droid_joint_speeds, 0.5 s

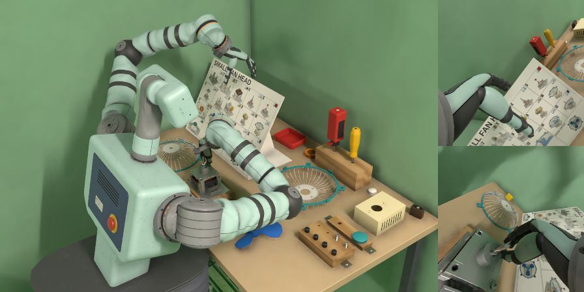R joints 86 15 -52 111 88 -95 51, 378 166 87, 3 5 -100, 18 98 6, 14, tips 13 26 105, 20 53 105, 6 53 105. L joints 136 83 -84 102 -110 93 -166, 554 222 312, 0 0 -100, -99 17 0, 81, tips 13 10 103, 18 -89 104, 3 -90 105. Torso joints 127. Base. Camera -286 -1021 1006, 43 72 -54, 84 -54 -5

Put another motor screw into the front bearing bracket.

[0.01, 0.33, 0.17, 0.22, 0.31, -0.07, -0.03, 0.80, 0.000, -0.002, 0.000, 0.000, 0.002, 0.000, 0.000, 0.000, 0.000, 0.00, 0.00, 0.00, 0.00, 0.00, 0.00, 0.00, 0.00, 0.000, 0.000, 0.000, 0.000, 0.000, 0.000, 0.000, 0.000, 0.000, 0.001, 0.000, 0.000, 0.000]
